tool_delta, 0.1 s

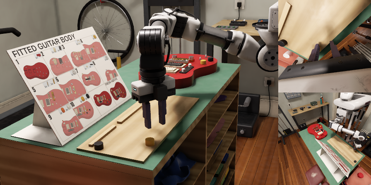R 25 398 907, 1 100 1, 88 -1 48, 35. Base. Camera 1335, -2 32 95, 100 5 0

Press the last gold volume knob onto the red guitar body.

R478473509501500500500 B500500500
